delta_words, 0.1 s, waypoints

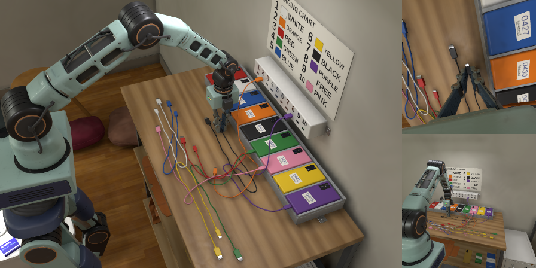R 63 1065 1091, -1 100 3, 92 0 39, 11. Base. Camera 1087, -1 71 70, 100 1 0

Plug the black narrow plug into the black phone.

R left 1 up 80 near 2 tipaway 1 cw 18 close 11 B500500500
